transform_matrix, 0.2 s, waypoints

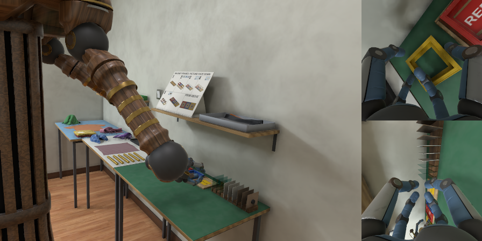R 646 -225 151, 92 -9 -37, -19 73 -65, 28, tips 0 -24 179, 24 0 179, 0 24 178, -24 0 179. L 861 306 21, 54 -7 -84, -16 -99 -2, 112, tips 0 88 179, 70 0 179, -1 -43 182, 13 0 156. Base. Camera -209 -1042 627, 65 74 -17, 76 -65 5
right matrix: -0.334 -0.193 0.923 0.646 -0.675 0.732 -0.091 -0.225 -0.658 -0.654 -0.375 0.151; gripper: 0.028; thumb: 0.000 -0.024 0.179; index: 0.024 0.000 0.179; middle: 0.000 0.024 0.178; ring: -0.024 0.000 0.179
left matrix: 0.827 -0.157 0.540 0.861 -0.140 -0.988 -0.073 0.306 0.545 -0.015 -0.838 0.021; gripper: 0.112; thumb: 0.000 0.088 0.179; index: 0.070 0.000 0.179; middle: -0.001 -0.043 0.182; ring: 0.013 0.000 0.156
base: 0.000 0.000 0.000

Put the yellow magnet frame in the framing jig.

right matrix: -0.334 -0.193 0.923 0.646 -0.675 0.732 -0.091 -0.225 -0.657 -0.654 -0.375 0.151; middle: 0.000 0.024 0.179
left matrix: 0.828 -0.156 0.539 0.861 -0.138 -0.988 -0.073 0.304 0.544 -0.014 -0.839 0.020; gripper: 0.110; middle: -0.002 -0.041 0.182
